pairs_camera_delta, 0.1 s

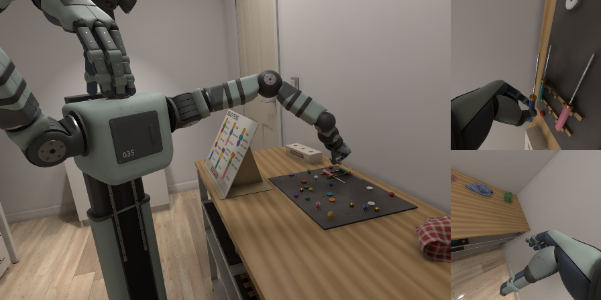R -146 -77 365, 9 95 28, 70 14 -70, 81, tips 13 -10 103, 18 89 104, 3 90 105, -11 90 102. L 441 43 1176, -6 60 80, -96 17 -20, 0, tips 12 -31 104, 13 -50 105, 5 -37 55, -8 -34 49. Base. Camera 482, -9 -95 -28

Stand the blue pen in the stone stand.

R: position x=+0 y=+0 z=+0 rotation rx=+0.0 ry=+0.0 rz=-0.1 | L: position x=-10 y=-27 z=+13 rotation rx=-2.4 ry=-3.0 rz=-5.1 thumb thumb_x=+1 thumb_y=-11 thumb_z=-4 index index_x=+2 index_y=+11 index_z=-4 middle middle_x=+0 middle_y=-1 middle_z=-2 ring ring_x=+0 ring_y=-1 ring_z=-1 | base forward=+0 left=+0 turn_left=+0.0
